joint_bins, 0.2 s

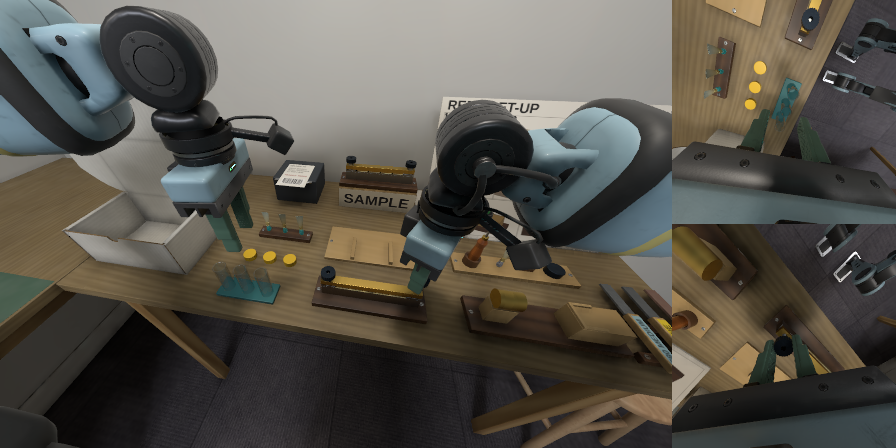R joints 131 28 -81 109 -82 100 -157, 465 -84 86, 0 0 -100, -86 51 0, 23. L joints 152 46 -95 113 112 -95 -15, 459 196 148, -1 -1 -100, -99 -12 1, 40. Torso joints 254. Base. Camera 242 13 381, 74 12 -67, 16 -99 0

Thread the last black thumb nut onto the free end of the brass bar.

126 128 127 129 126 127 128 0 128 128 128 128 128 128 128 93 128 128 128 128
